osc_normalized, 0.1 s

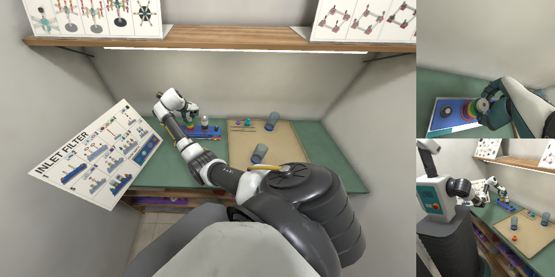R 582 -331 131, 0 0 -100, 35 -94 0, 34, tips 14 22 124, 24 71 126, 6 72 125, -10 40 62, -22 40 57. Base. Head -38 50. Camera 59 -51 669, 49 -39 -77, -62 -79 1

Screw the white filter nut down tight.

[0.002, 0.001, -0.001, 0.000, 0.000, 0.000, 0.29, 0.000, 0.000, 0.000, 0.000, 0.000, 0.000, 0.000, 0.000, 0.000, 0.000, 0.000, 0.007, 0.000, 0.000, 0.000, 0.000, 0.000, 0.000, 0.000, 0.000]
